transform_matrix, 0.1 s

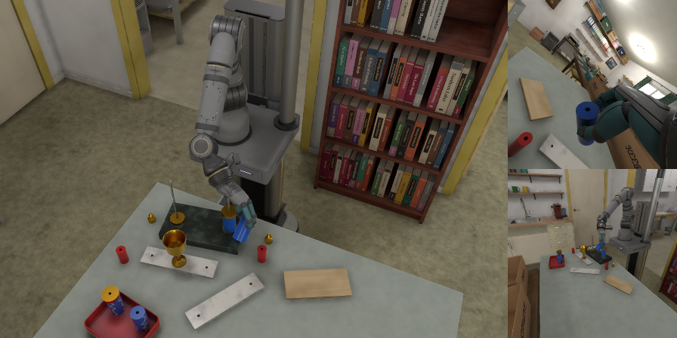R 453 247 999, 21 33 -92, 46 80 39, 29, tips 13 18 104, 17 59 105, 3 60 105. Base. Camera 1100 560 1954, -63 -28 -73, -41 91 0
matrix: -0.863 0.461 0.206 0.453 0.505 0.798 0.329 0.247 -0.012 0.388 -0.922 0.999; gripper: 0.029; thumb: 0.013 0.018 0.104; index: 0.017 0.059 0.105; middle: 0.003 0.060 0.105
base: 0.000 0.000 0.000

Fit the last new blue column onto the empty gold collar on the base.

matrix: -0.786 0.606 0.122 0.446 0.602 0.705 0.375 0.200 0.141 0.368 -0.919 1.019; gripper: 0.014; thumb: 0.014 0.036 0.100; index: 0.017 0.048 0.102; middle: 0.004 0.052 0.103
